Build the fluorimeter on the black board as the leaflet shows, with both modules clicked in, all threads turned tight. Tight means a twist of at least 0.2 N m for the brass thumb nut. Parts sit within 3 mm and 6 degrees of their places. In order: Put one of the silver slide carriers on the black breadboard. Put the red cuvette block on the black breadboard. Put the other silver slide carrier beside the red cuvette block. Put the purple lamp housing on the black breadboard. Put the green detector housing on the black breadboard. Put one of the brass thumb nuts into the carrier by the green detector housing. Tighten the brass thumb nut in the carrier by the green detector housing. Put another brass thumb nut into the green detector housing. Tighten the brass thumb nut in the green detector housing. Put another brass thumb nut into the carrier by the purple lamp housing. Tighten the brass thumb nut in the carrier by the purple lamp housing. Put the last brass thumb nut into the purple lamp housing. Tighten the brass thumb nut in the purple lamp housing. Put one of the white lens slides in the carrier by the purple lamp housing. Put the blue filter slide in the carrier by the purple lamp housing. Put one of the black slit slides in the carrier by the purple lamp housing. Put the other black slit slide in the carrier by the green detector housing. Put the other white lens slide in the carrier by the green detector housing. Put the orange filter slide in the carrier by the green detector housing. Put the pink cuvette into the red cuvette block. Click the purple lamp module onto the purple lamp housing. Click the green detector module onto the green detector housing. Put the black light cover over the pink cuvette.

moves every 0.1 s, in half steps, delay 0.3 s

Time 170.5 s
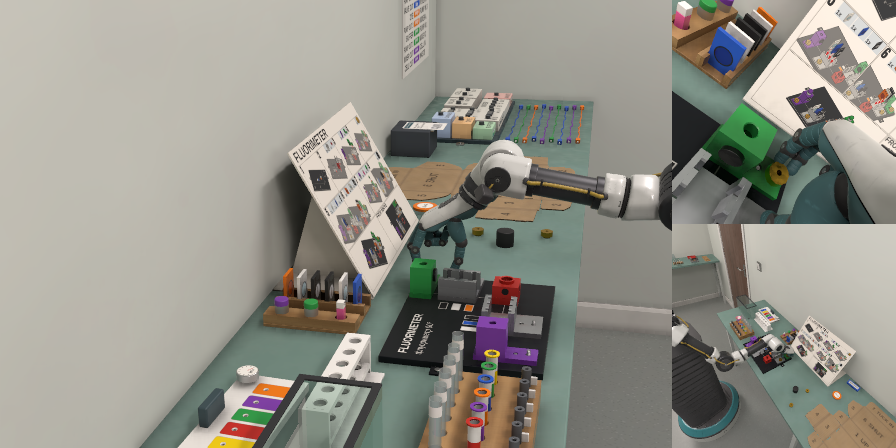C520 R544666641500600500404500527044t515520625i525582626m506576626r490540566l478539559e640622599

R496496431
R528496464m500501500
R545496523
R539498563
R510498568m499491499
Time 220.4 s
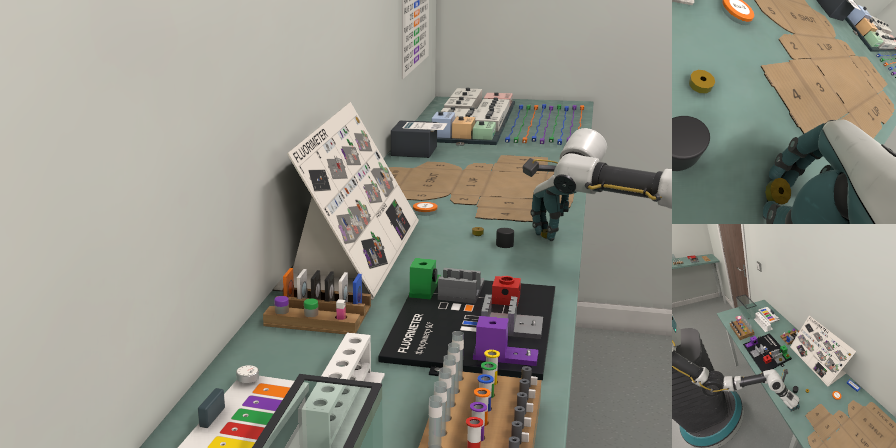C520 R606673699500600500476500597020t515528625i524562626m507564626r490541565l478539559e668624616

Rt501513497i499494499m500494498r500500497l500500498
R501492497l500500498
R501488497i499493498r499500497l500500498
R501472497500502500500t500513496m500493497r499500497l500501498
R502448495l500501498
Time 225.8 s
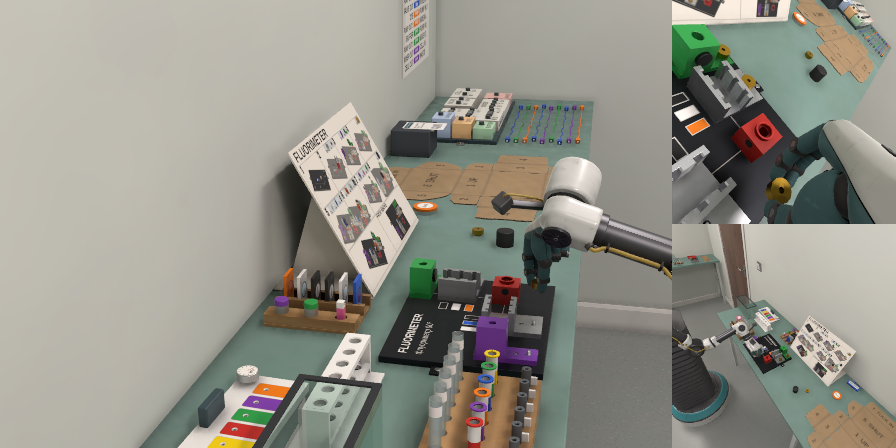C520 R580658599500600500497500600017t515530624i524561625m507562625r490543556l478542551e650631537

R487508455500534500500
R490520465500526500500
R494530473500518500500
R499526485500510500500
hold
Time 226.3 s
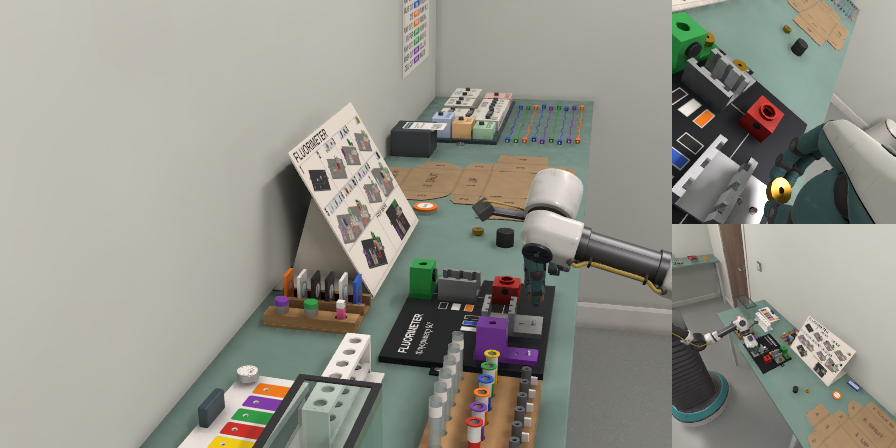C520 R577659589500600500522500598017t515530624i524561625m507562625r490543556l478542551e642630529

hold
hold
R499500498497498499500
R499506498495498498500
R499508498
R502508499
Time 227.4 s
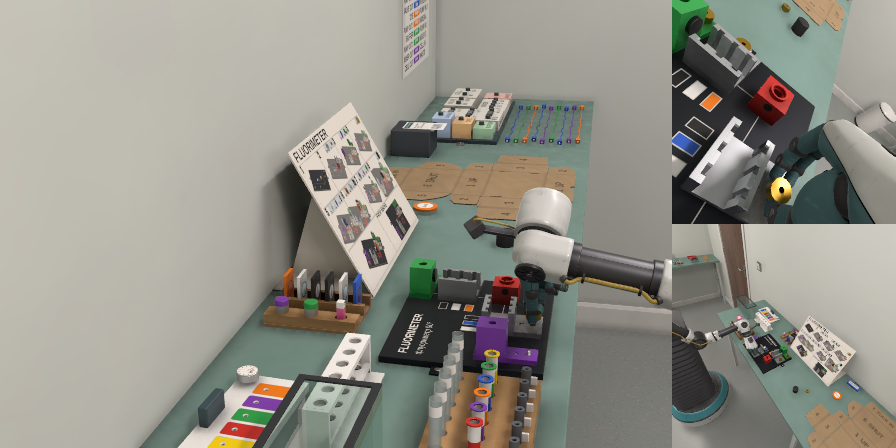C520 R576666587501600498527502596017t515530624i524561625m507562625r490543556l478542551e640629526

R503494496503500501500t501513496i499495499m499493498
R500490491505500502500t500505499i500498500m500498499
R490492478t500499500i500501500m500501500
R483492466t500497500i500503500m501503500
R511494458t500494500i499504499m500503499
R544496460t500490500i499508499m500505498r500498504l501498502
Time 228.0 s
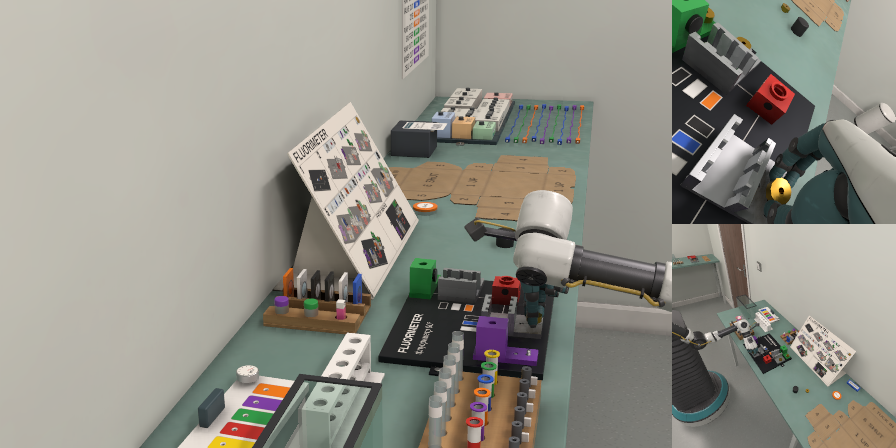C520 R576667587500600499527501596018t515529624i524562626m506563625r490543556l478542551e640629526

R555498484i498504498m500501497r500499504l501497503
R537496514i497496498r500498507l501498505
R485494535i499497499m500501500
R445498533r500500504l500500503
R440498503i500499501r500500502
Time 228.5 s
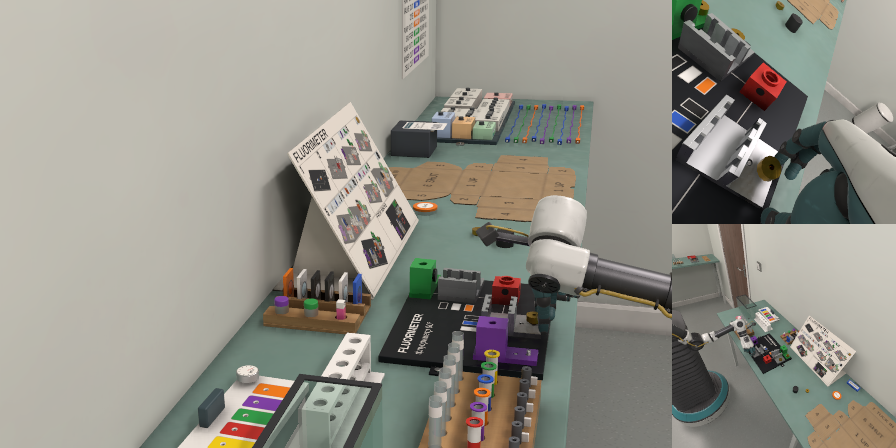C520 R581666581500600500527500596040t515521624i524578626m507574625r490541559l479540553e645633521

R467498473r500500502l500500502
R520496457
R558496461r500500502l500500502
R565498489m499493499r500500501
R539498517i499491499
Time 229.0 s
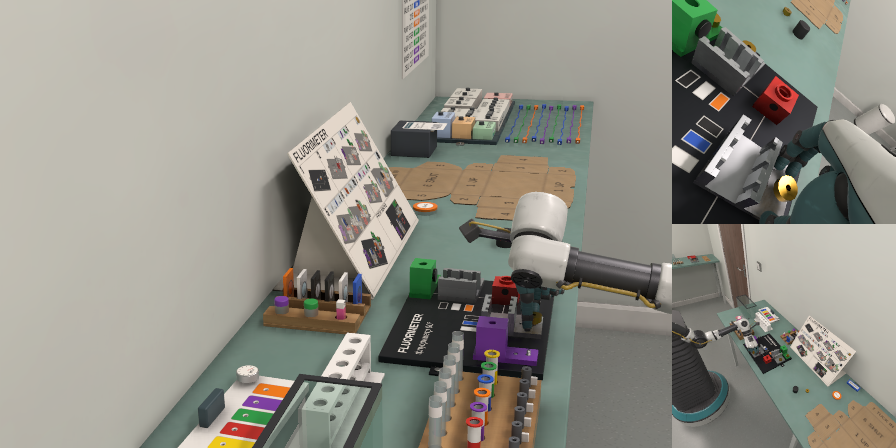C520 R573666585501600500527500596041t515519624i523575626m507576625r490540565l478539558e638629524

R484496538i500495499m500499500
R444498531
R441498501i500501500
R467498470
R520496457
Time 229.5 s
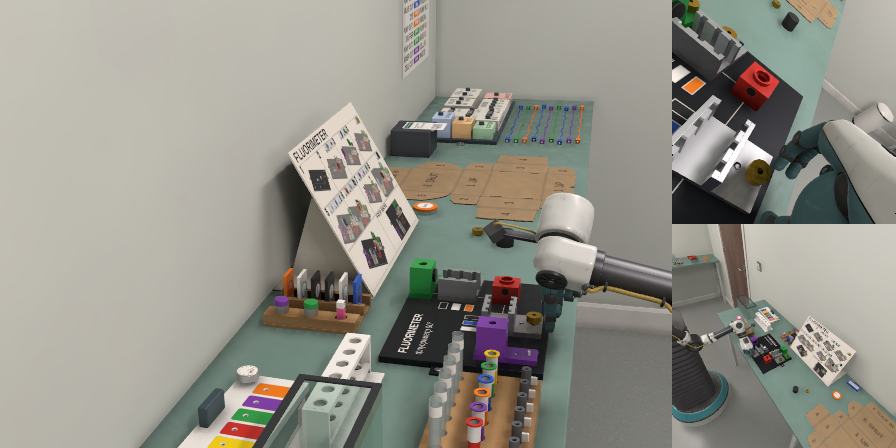C520 R581666584500600500527500596040t515519624i524573625m506574625r490540566l478539559e645632524

R559496463
R563498490m499493499
R539500517i498491499m500496499
R484496536m500499500
R444498531i500499500
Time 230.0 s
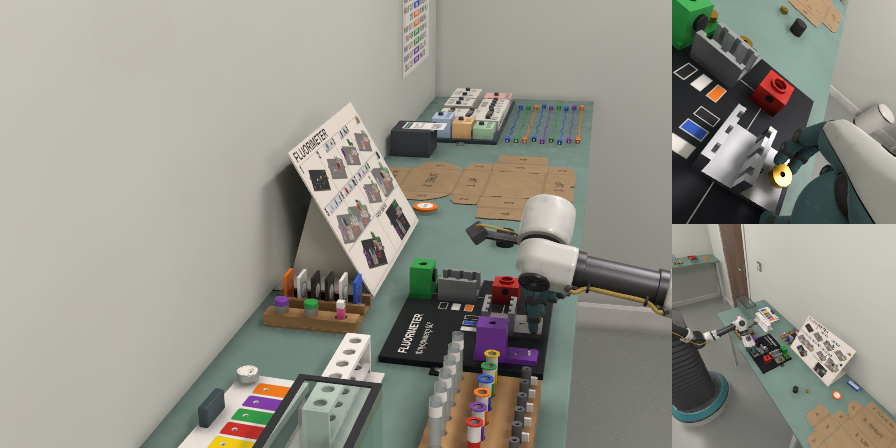C520 R577666582500600500527500596045t515519624i526582626m507577626r490540566l478539559e642631521

R439496501m500501500
R468498472
R522496456
R559496463
R563498490m500493499
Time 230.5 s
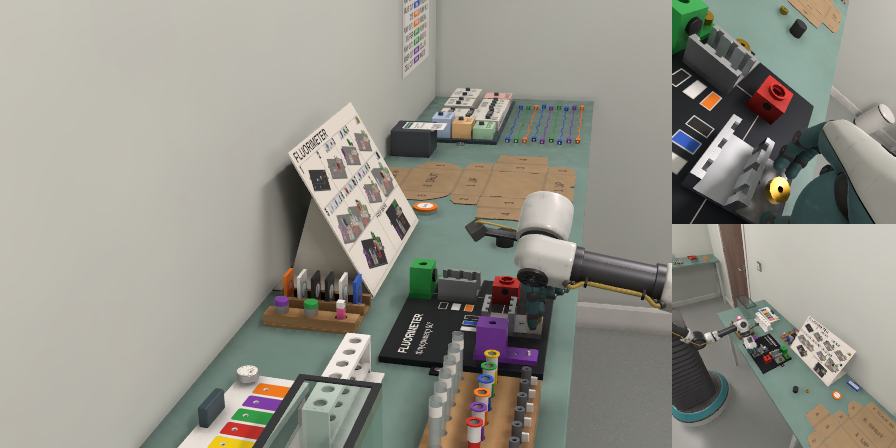C520 R575666586500600500527500596040t515519624i524574625m506574625r490540566l478539559e639629525

R539498517i497491499
R485496535m500499500
R444498531i500499500
R441498501
R468498472
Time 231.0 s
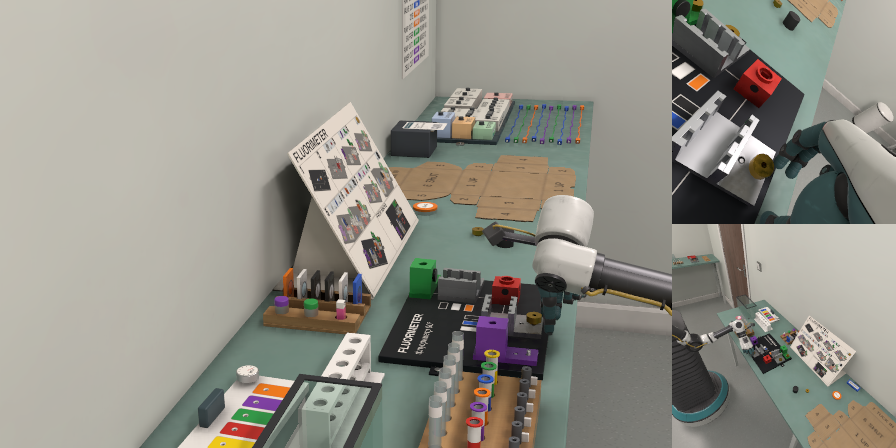C520 R582666582500600500527500596040t515519624i524574625m507574625r490540566l478539559e646633522

R522496456
R559496463
R563498490m499493499
R541498516i497491499
R491496533
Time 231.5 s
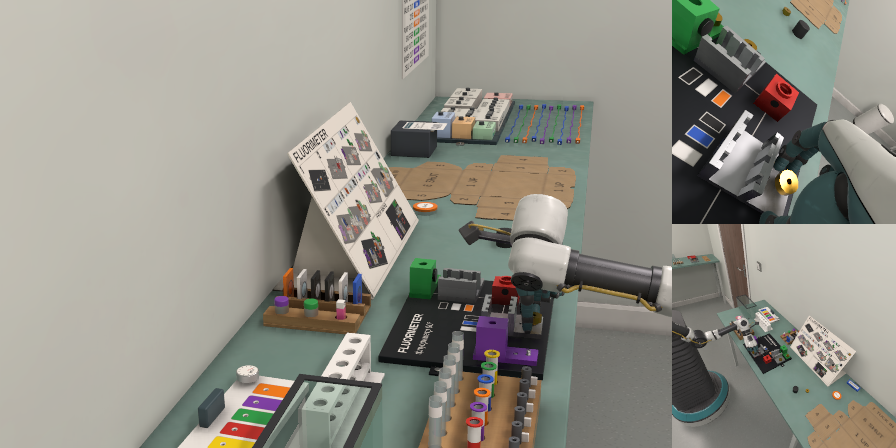C520 R574666583500600500527500596043t515519624i524575625m507580626r490540566l478539559e639630522

R458498528i500499500
R456498515i500501500m500501500
hold
hold
hold
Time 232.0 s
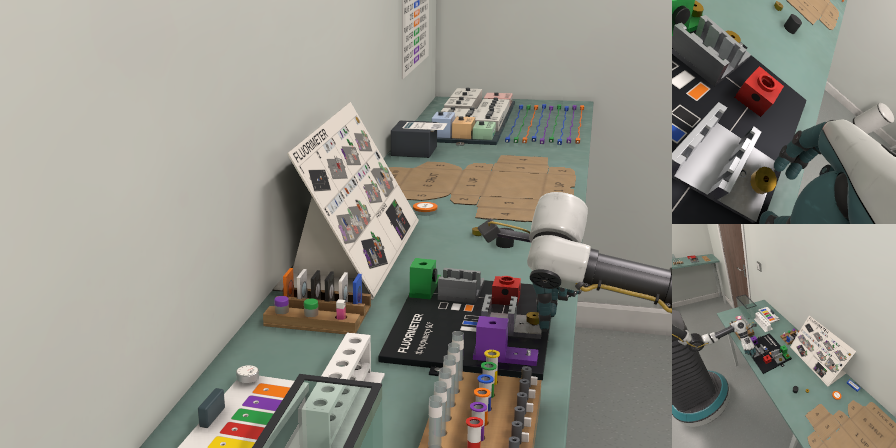C520 R579666585500600500527500596039t515519624i523573625m506573625r490540566l478539559e643631525

hold
R502496499
hold
R501496502
hold
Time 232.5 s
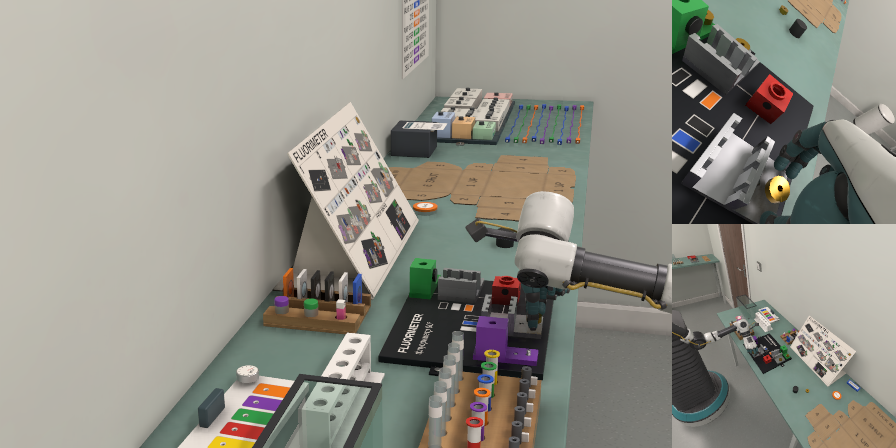C520 R576666586500600500527500596040t515519624i523574625m506574625r490540566l478539559e640630525

hold
hold
R488498482
R484498467
R511496458
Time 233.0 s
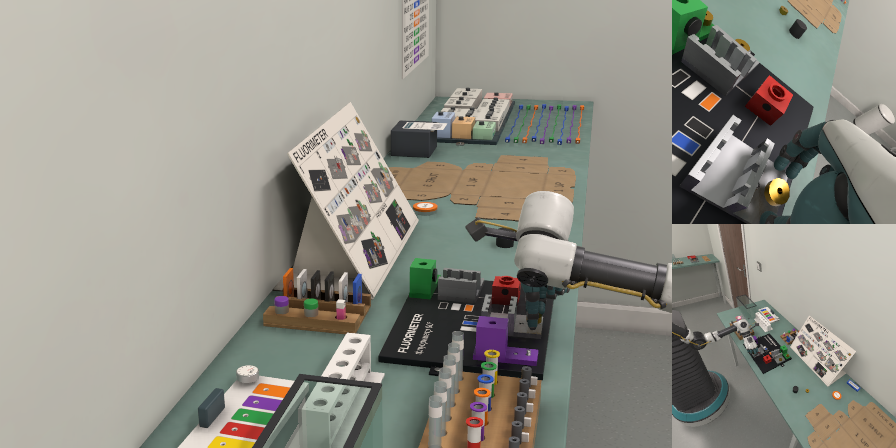C520 R576666587500600500527500596040t515519624i523574625m506574625r490540566l478539559e640630525

R551496468
R560498492i500498500m501494499
R540498519i499491500
R485496535m500499500
R446498530i500499500
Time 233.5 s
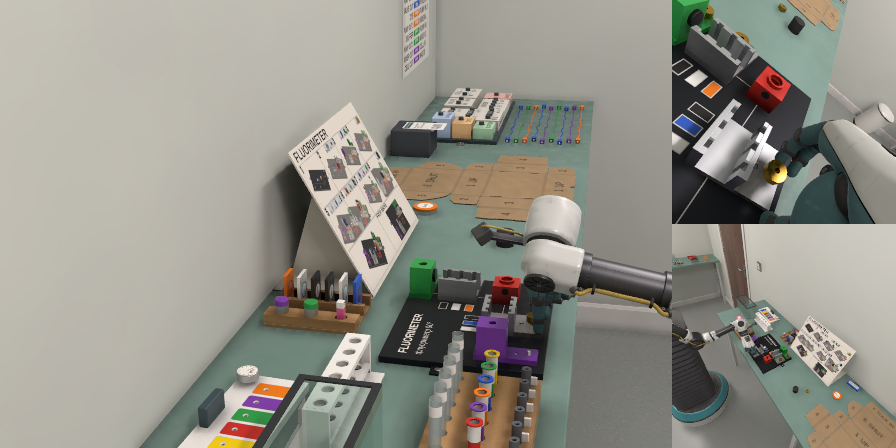C520 R579666581500600500527500596044t515519624i525581626m506575625r490540566l478539559e642631521

R439498501i500501500
R467498473
R520496457
R559496463m500499500
R563498490m500494499
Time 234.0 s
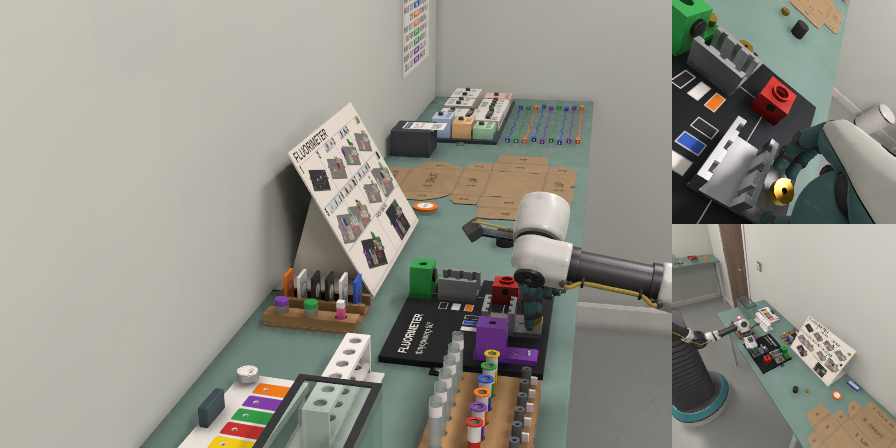C520 R574667586500600500527500596040t515519624i524574625m506574625r490540566l478539559e639629525

R538498520i498492499
R484496536
R444498531
R441498501
R468496472i500501500
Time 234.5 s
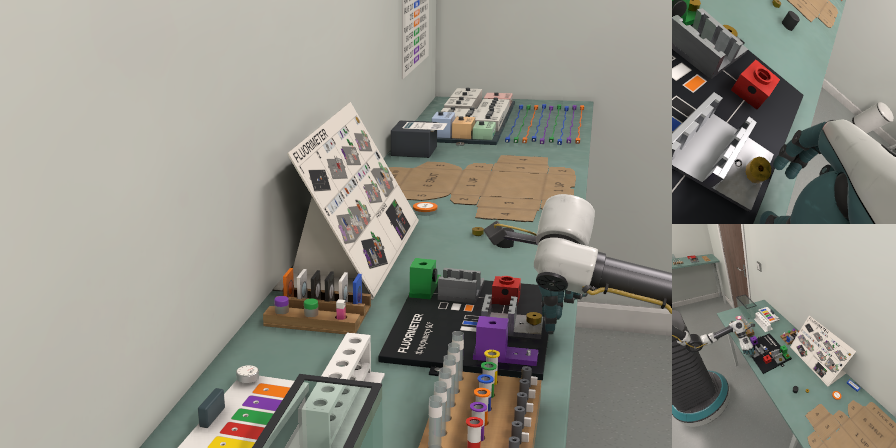C520 R582666584500600500527500596040t515519624i524574625m506574625r490540566l478539559e646633522

R522496456
R559496463t500501500
R563498490
R538500520i498492500
R484496538i499495500
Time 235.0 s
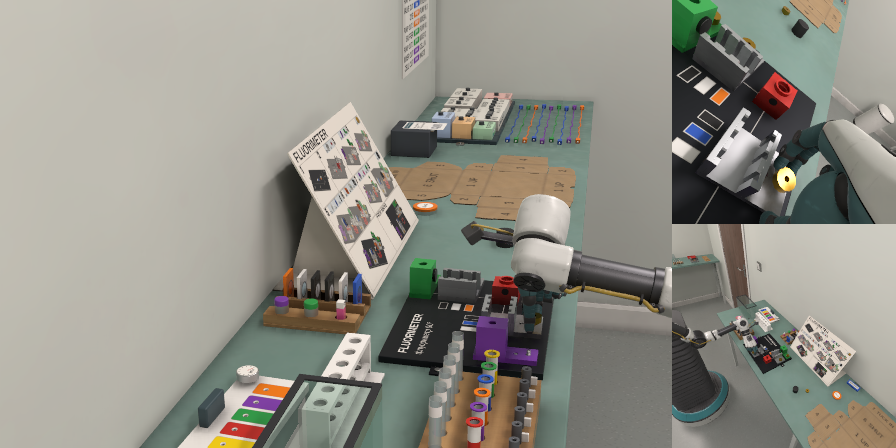C520 R576666583500600500527500596044t515519624i525578625m507579626r490540566l478539559e639630523

R444498531i500499500
R440496499
R467498470
R522496456
R560496465
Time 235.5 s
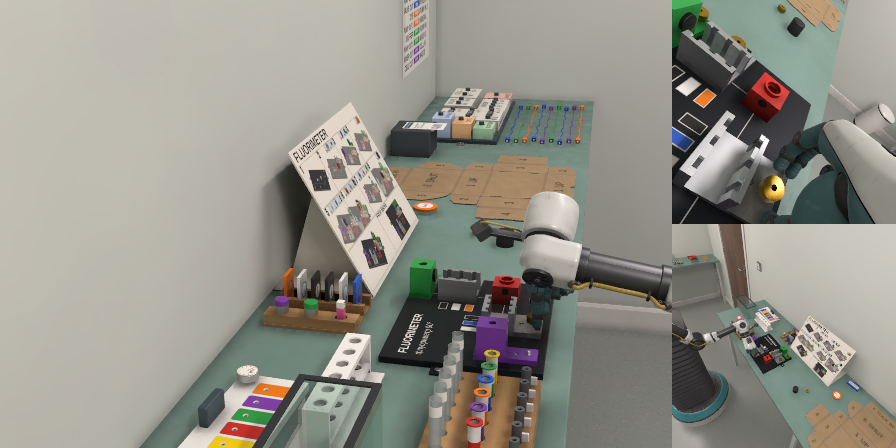C520 R576667587500600500527500596039t515520624i524573625m506574625r490540566l478539559e642630525

R564498492
R540500519i498492499
R484496536
R444498531i500499500
R439496501
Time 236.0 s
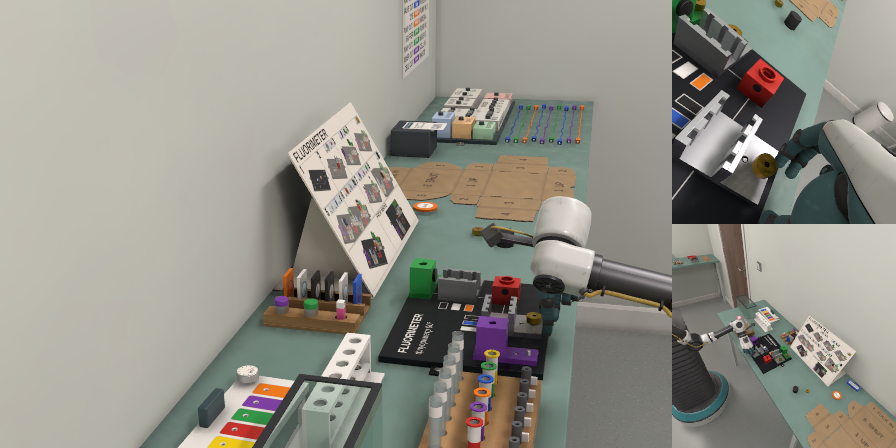C520 R582667582500600500527500596040t515520624i524575625m506574625r490540566l478539559e645633521

R468498472
R522496456
R559496463
R563498490
R537498518
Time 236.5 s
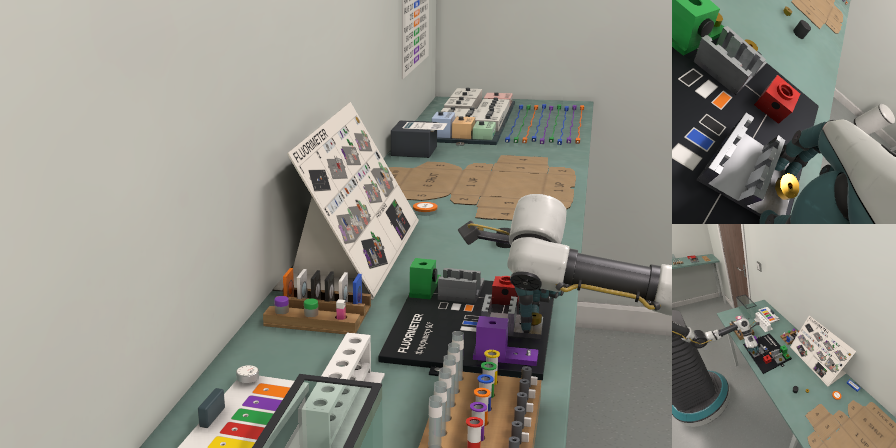C520 R573667584500600500527500596041t515520624i524574625m507578626r490540566l478539559e638629524

R484496536i499496500
R444498531i499499500
R441498501
R468498472i500501500
R522496456
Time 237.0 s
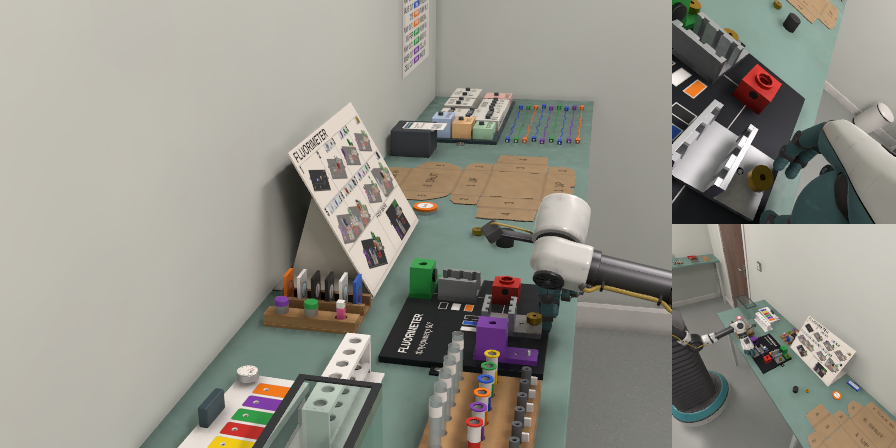C520 R580667586500600500527500596039t515520624i524573625m506574625r490540566l478539559e645632524

R559496463
R563498490
R540498519i498492499
R491496534
R459498529i500499500
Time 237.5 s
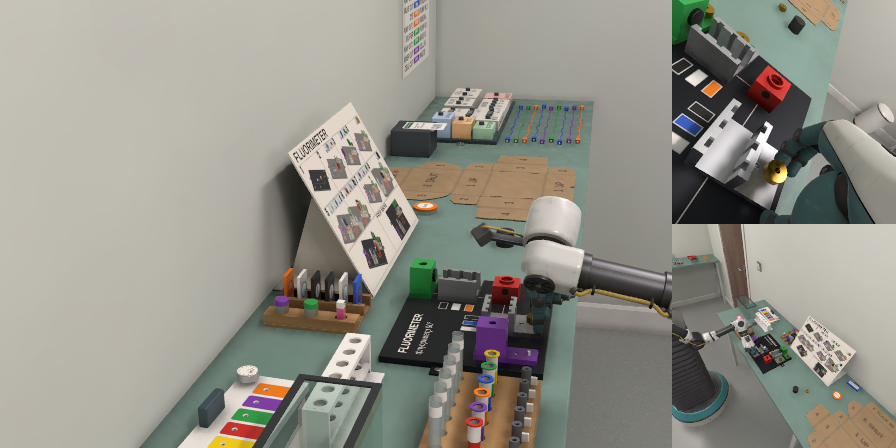C520 R579667581500600500527500596043t515520624i525581626m506575626r490540566l478539559e642631521

R458498514
hold
hold
hold
hold
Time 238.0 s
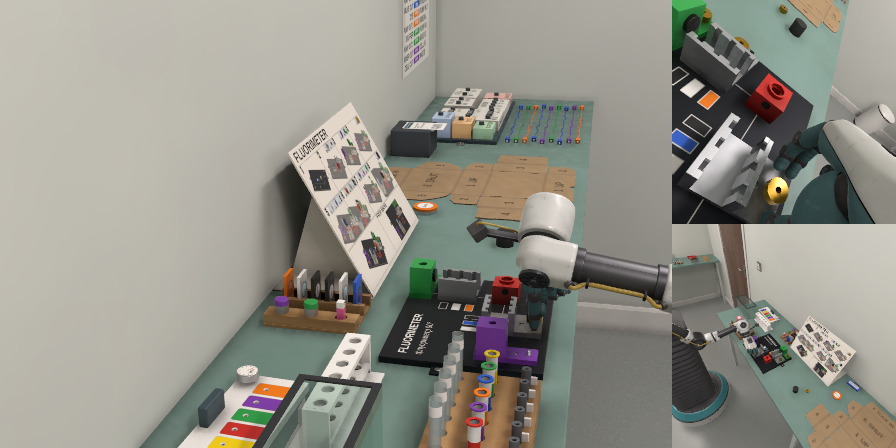C520 R576667587500600500527500596039t515520624i524574625m506574625r490540566l478539559e641630525

R501496497
hold
R498496496
hold
hold
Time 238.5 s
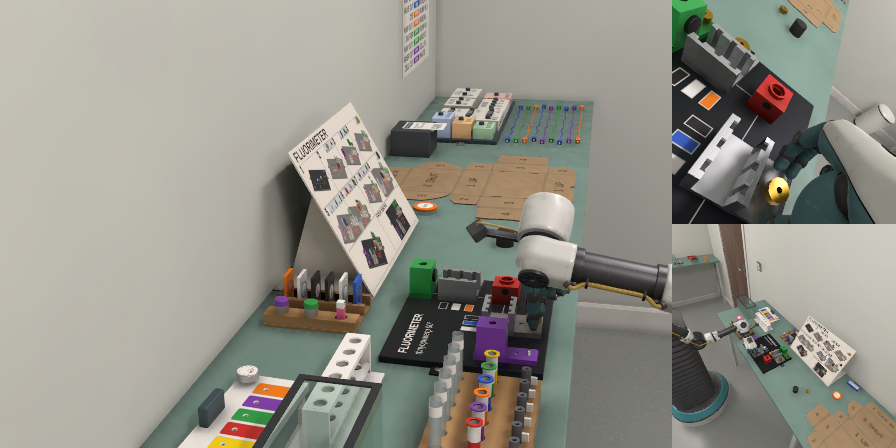C520 R576667587500600500527500596039t515520624i524574625m506574625r490540566l478539559e640630525

hold
R490496482
R484496467
R512496459
R550496466
R559498491
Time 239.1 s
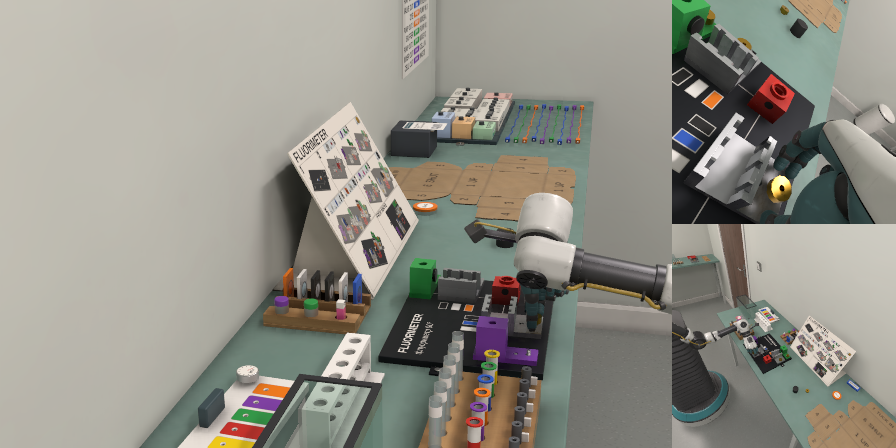C520 R575667585500600500527500596039t515520624i524574625m506574625r490540566l478539559e640630525

R537498518i498491499
R485496535
R444498531i500499500
R441498501i500501500
R467496473
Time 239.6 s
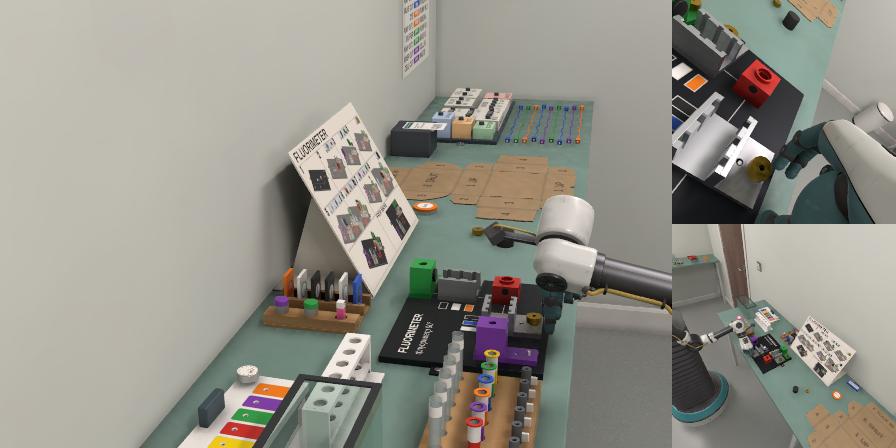C520 R582667583500600500527500596039t515520624i524574625m506574625r490540566l478539559e646633522

R520496457
R559496463m500498499
R565498489m500493498
R540498519i498491500m500496499
R484496536i499495500m500499500
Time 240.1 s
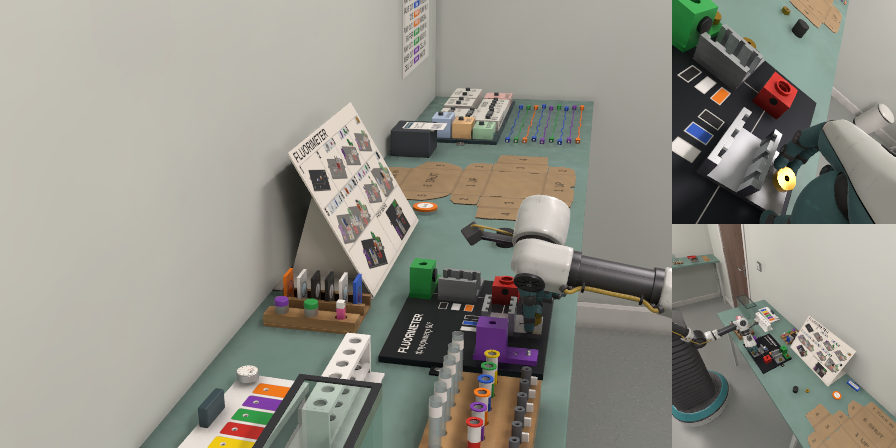C520 R575666582500600500527500596044t515520624i525579626m507580626r490540566l478539559e639630522

R444498531i500499500
R439498501m500501500
R468498472
R520496457
R559496463m500498500
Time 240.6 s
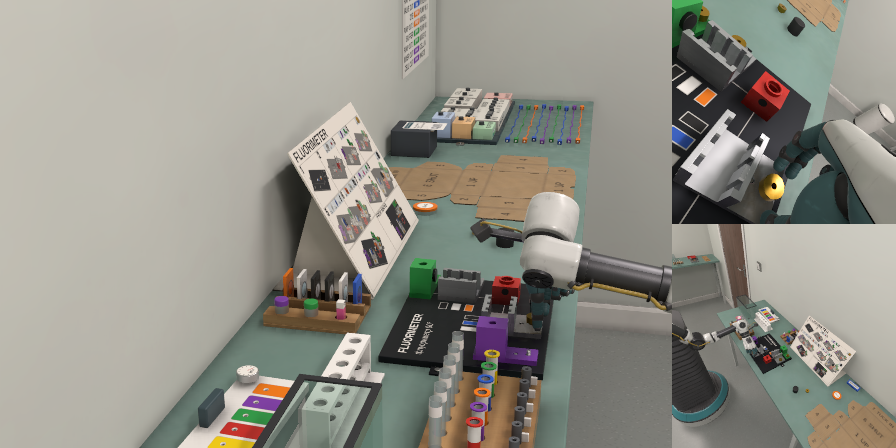C520 R576667586500600500527500596039t515520624i524573625m506573625r490540566l478539559e642630525

R563498490m499493499
R539500517
R485496535i499495499m500499500
R446498530i500499500
R441496501
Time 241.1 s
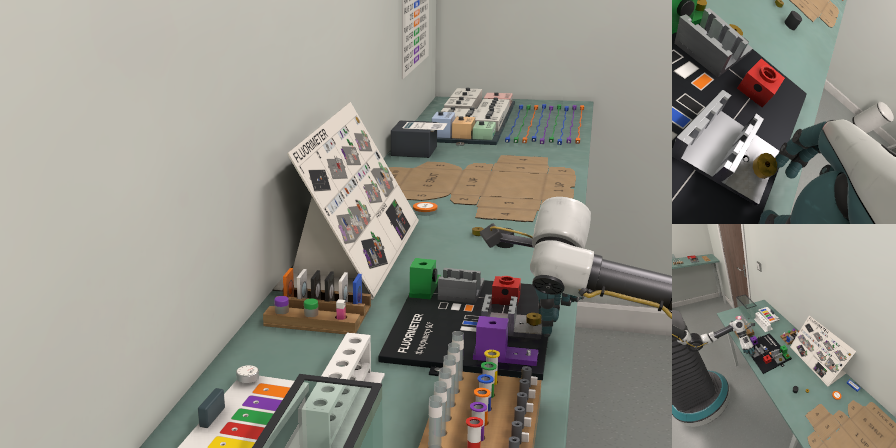C520 R582667582500600500527500596040t515520624i524576625m506574625r490540566l478539559e645633521

R468498472
R520496457
R559496463
R563498490
R539498517m500496499
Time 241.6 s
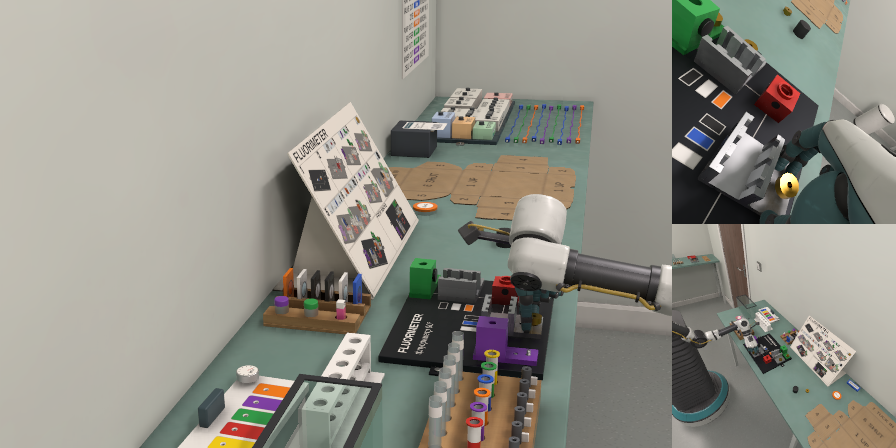C520 R573667584501600500527500596041t515520624i524574625m507578626r490540566l478539559e638629524

R485496535i499495499m500499500
R444498531i500499500
R441498501m500501500
R467498473i500501500
R522496456
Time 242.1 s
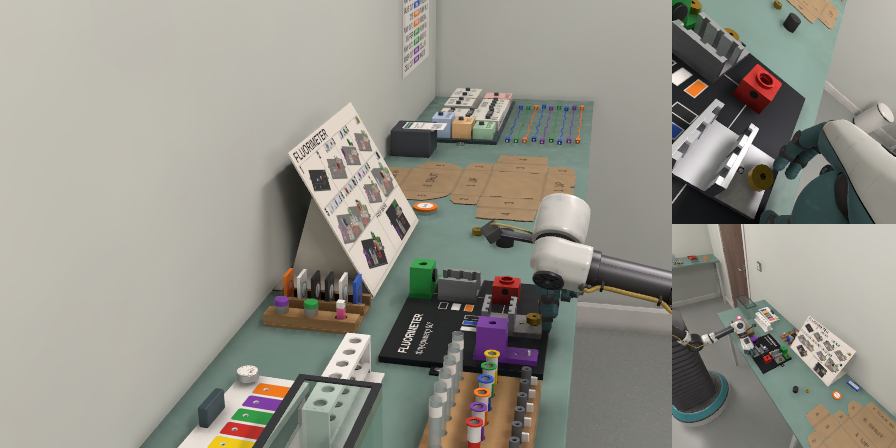C520 R580667585500600500527500596038t515520624i524573625m506573625r490540566l478539559e645632524

R559496463
R565498489m499493499
R540498519i498491500
R484496536m500499500
R444498531i500499500
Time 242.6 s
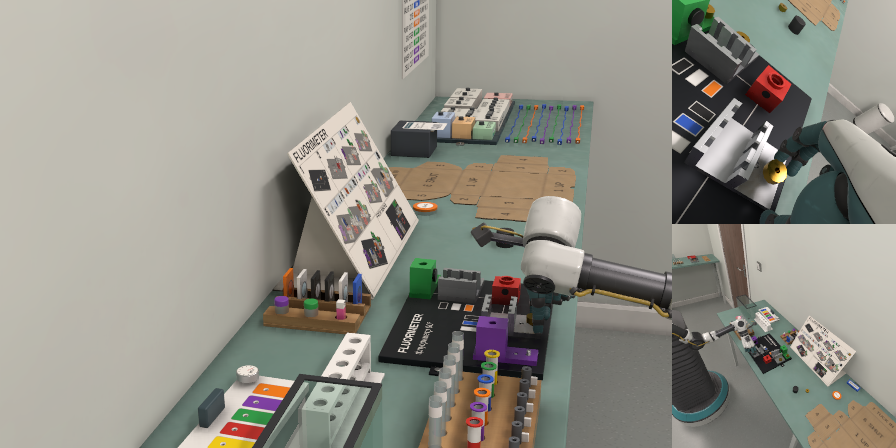C520 R579667581500600500527500596044t515520624i525582626m506575625r490540566l478539559e642631521

R439498501
R467498473
R520496457
R559496463
R565498489
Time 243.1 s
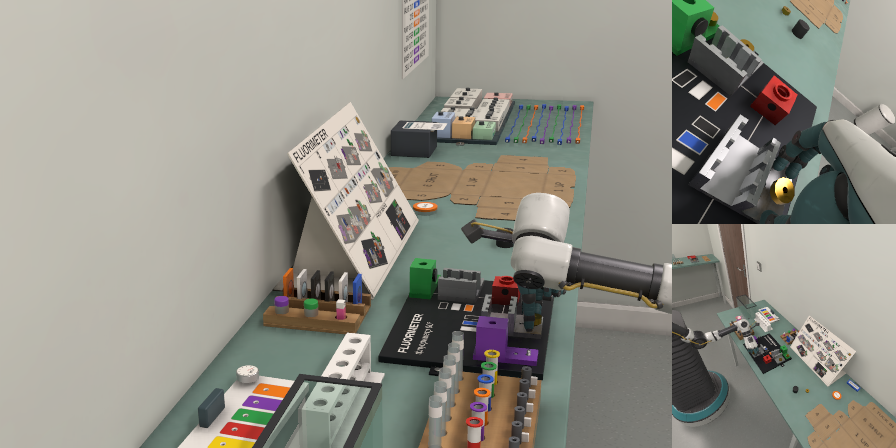C520 R574667586500600500527500596039t515520624i524574625m506574625r490540566l478539559e639629525

R541498516i497492499m500496499
R492496532i498495500m500499500
R456498529i500499500
R456498515m500501500
hold
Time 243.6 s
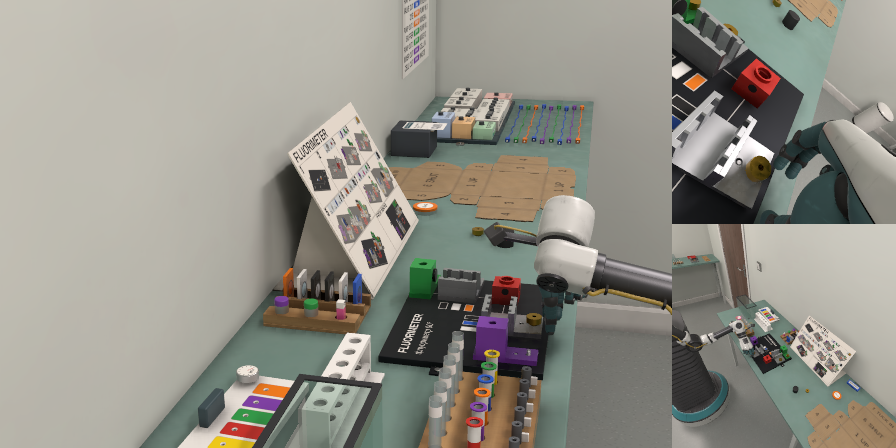C520 R582667583500600500527500596039t515520624i524574625m506573625r490540566l478539559e646633522

hold
hold
hold
hold
R487496484
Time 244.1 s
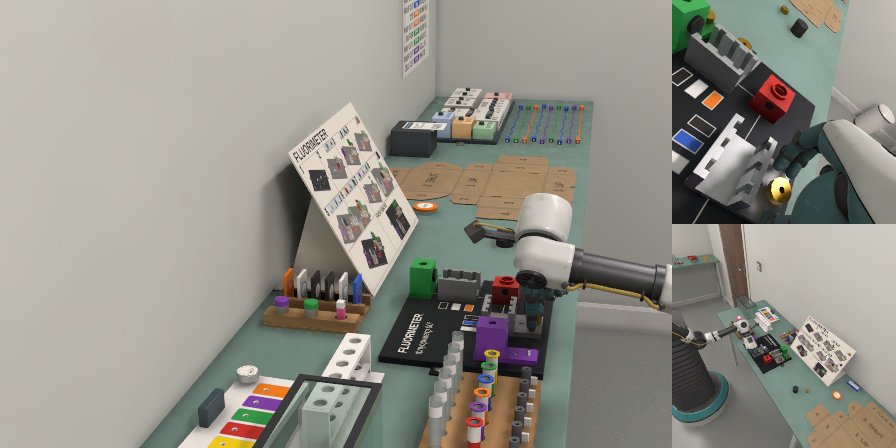C520 R576667586500600500527500596039t515520624i524574625m506574625r490540566l478539559e640630525

R483496468
R512496459
R551498465
R561500491m500493499
R539498517
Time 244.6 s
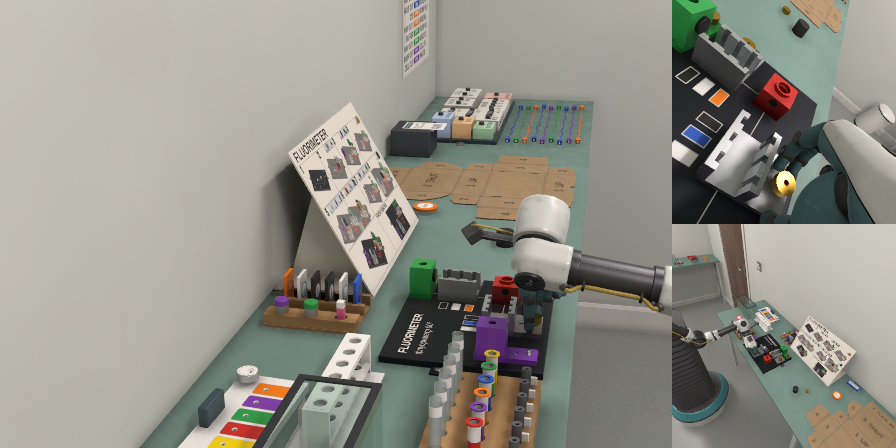C520 R574667584500600500527500596041t515520624i524574625m506578626r490540566l478539559e639629524

R485494535i499494499m500499500
R444496531i499499500m500501500
R439498501
R467498473i500501500
R520498457
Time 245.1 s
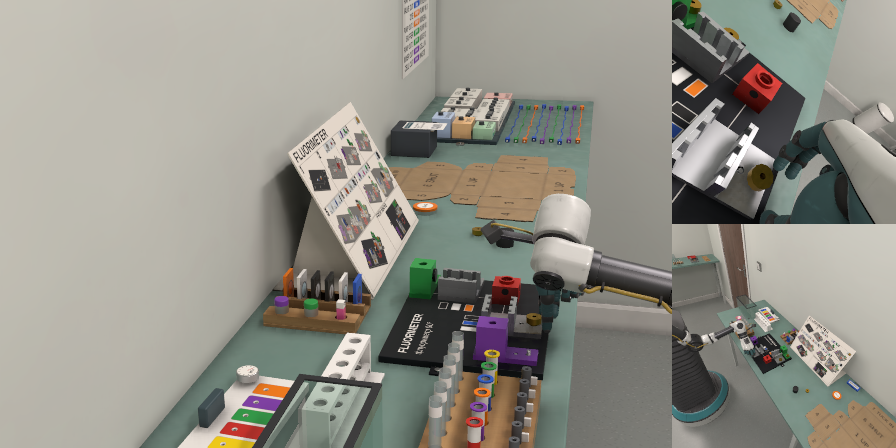C520 R580667585500600500527500596038t515520624i524573625m506573625r490540566l478539559e645632524

R559496463
R565498489m499493499
R539498517i498492500
R485496535i499494500m500499500
R444498531i500499500
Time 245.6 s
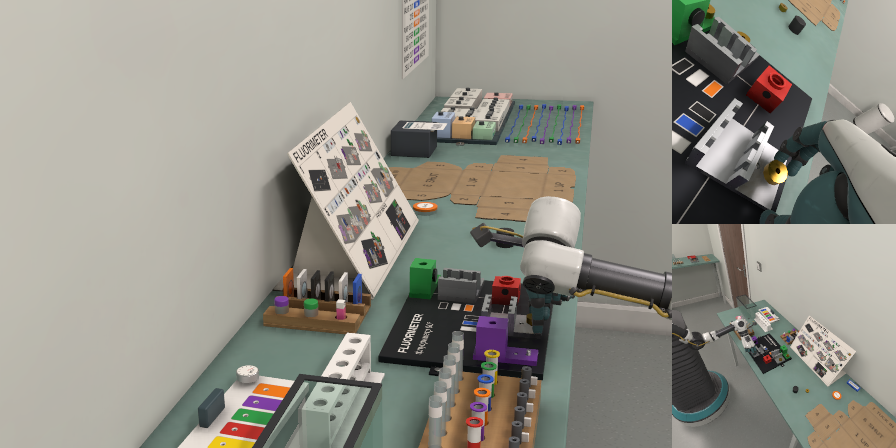C520 R579667581500600500527500596044t515520624i525581626m507576625r490540566l478539559e642631521

R439498501
R467498473
R522496456
R561496462
R565498489m500493499
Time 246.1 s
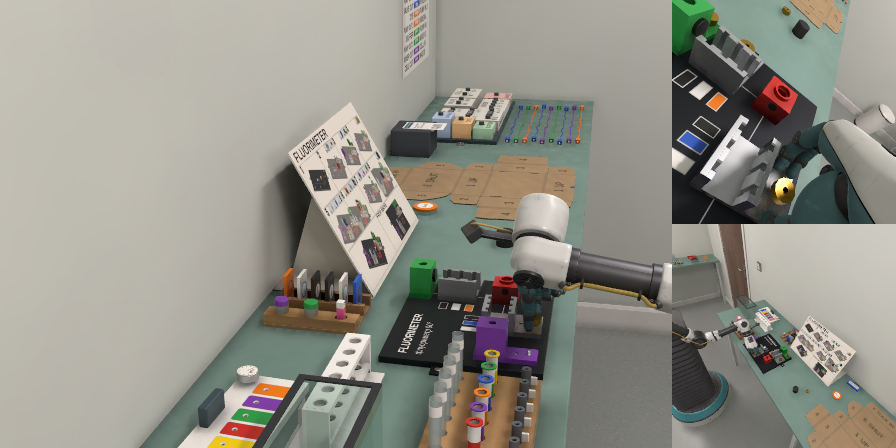C520 R574667585500600500527500596039t515520624i524574625m506574625r490540566l478539559e639629525

R540498519i497491499m500496499
R484496536m500499500
R444498531i500499500
R439498501m500501500
R467498473
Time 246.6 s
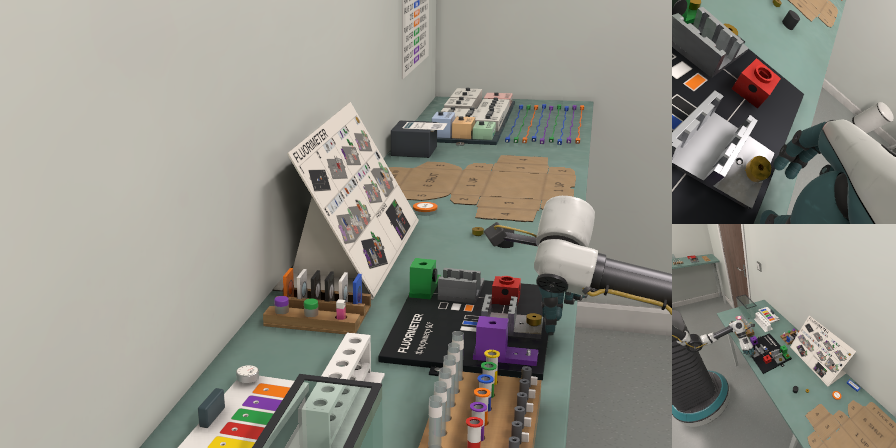C520 R582667583500600500527500596039t515520624i523574625m507573625r490540566l478539559e646633522

R520496457i500501500
R559496463
R565498489m499493499
R539498517i498491499
R485496535m500499500
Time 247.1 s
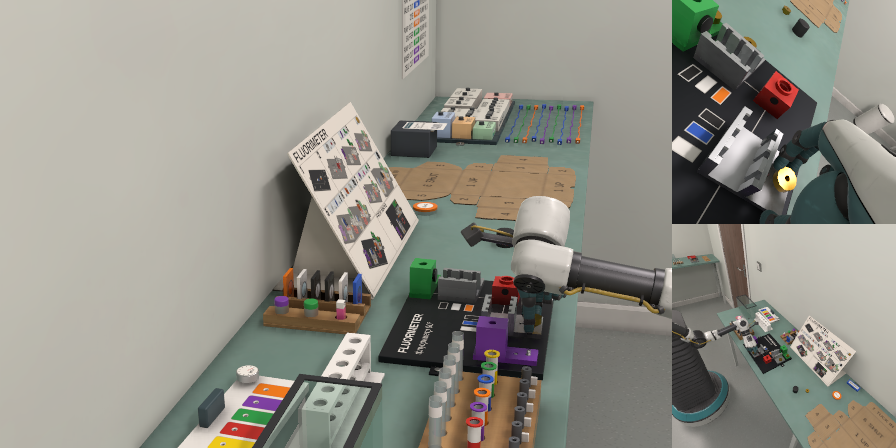C520 R576667582500600500527500596044t515520624i525579626m507580626r490540566l478539559e639630523

R444498531i500499500
R439498501
R467496473
R520496457
R561496462
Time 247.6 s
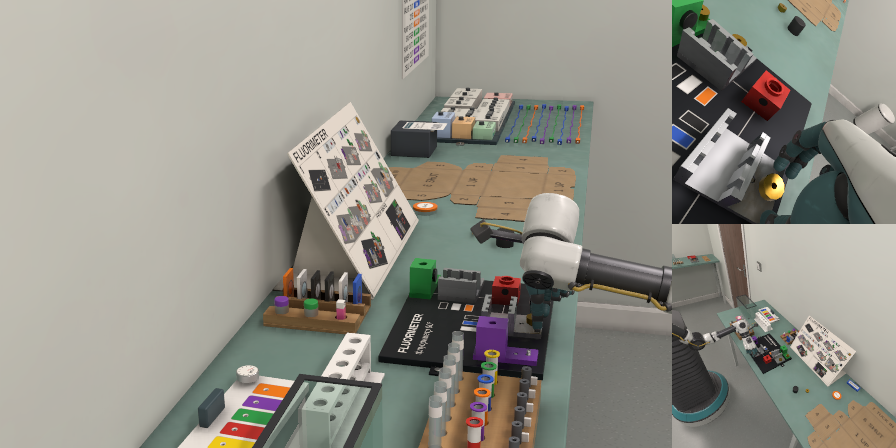C520 R576667586500600500527500596039t515520624i524574625m506574625r490540566l478539559e642630525

R565498489
R540500519i498491500m500496499
R484496536m500499500
R444498531i500499500
R441496501m500501500
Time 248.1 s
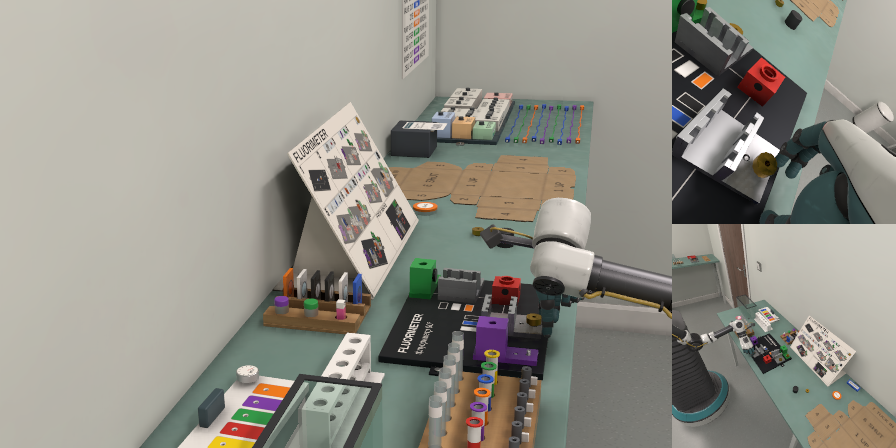C520 R582667582500600500527500596040t515520624i524576625m506574625r490540566l478539559e645633521

R468498472i500501500
R522496456
R559496463m500498500
R563498490m499493499
R540500519i497491499
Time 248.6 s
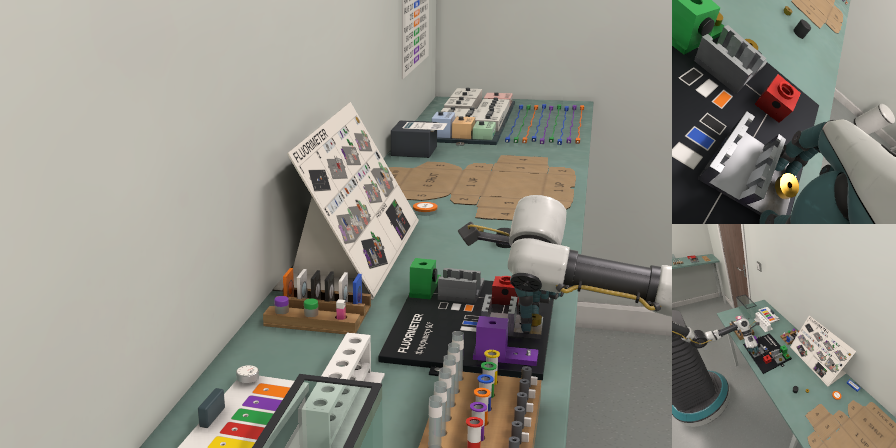C520 R573667584500600500527500596041t515520624i524574625m507579626r490540566l478539559e638629524

R491496534i499495499m500499500
R458498528i500499500
R458496514
hold
hold
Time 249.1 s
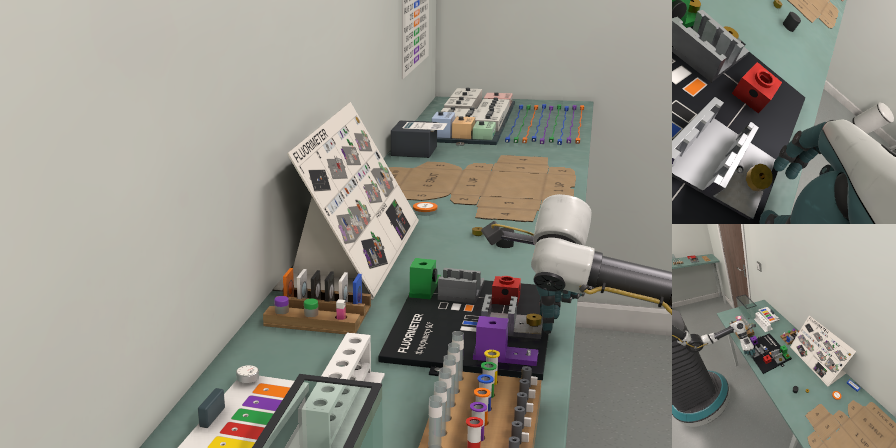C520 R580667585500600500527500596039t515520624i523573625m506574625r490540566l478539559e645633524

R503496496
hold
hold
R489496483
R483496468
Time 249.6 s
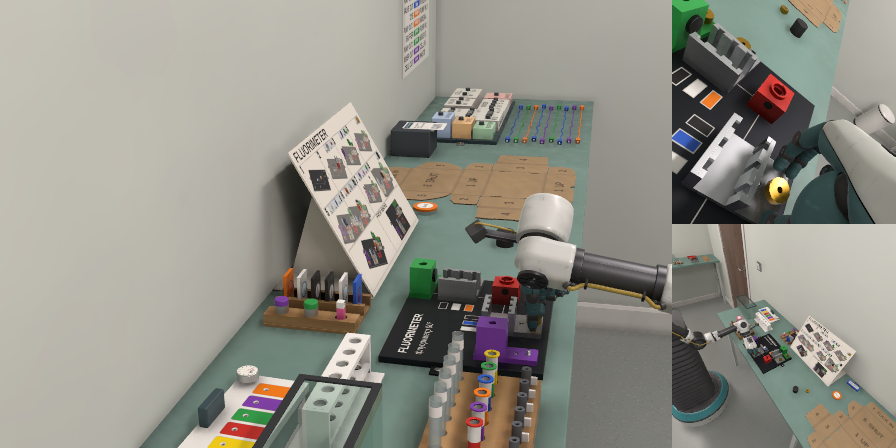C520 R576667586500600500527500596039t515520624i524574626m506574625r490540566l478539559e640630525

R512496459
R550496466
R561500491
R539498517i498492499m500497499
R485496535i499494499
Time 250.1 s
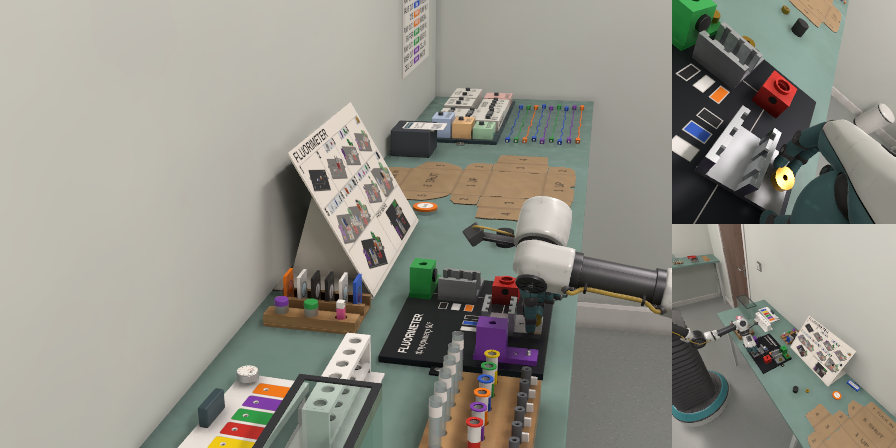C520 R576667582500600500527500596044t515520624i525579626m506579626r490540566l478539559e639630522

R444496531i500499500m500501500
R443498500m500501500
R472498470i500501500
R522498456
R554496466
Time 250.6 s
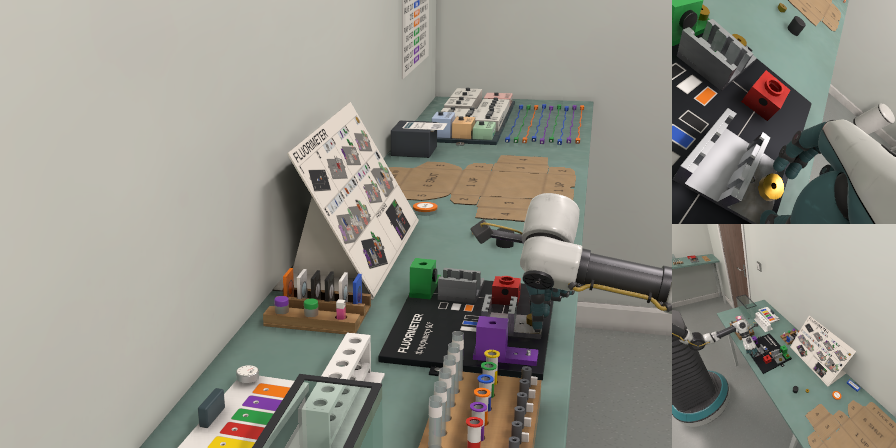C520 R576667586500600500527500596039t515520624i524573625m506574625r490540566l478539559e642630525

R558498493m500493499
R536498519i497491499
R489496534i499494500m500499500
R451498527i500499500
R449498498
